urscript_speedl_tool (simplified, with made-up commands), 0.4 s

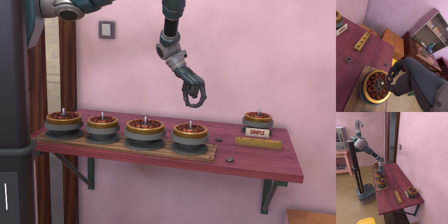R 105 290 1328, 0 100 0, 90 0 -44, 23, tips 14 28 124, 24 66 125, 6 65 125, -10 43 55, -22 42 51. Base. Camera 478, 1 24 97, 100 -4 0

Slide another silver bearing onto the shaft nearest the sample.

speedl(in_tool([-0.009, 0.005, 0.023, 0.00, 0.00, 0.02]), a=5)
rq_move(234)
set_thumb([0.000, 0.000, 0.000])
set_index([0.000, 0.000, 0.000])
set_middle([0.000, 0.000, 0.000])
set_ring([0.000, 0.000, 0.000])
set_little([0.000, 0.000, 0.000])
set_base([0.000, 0.000, 0.000])
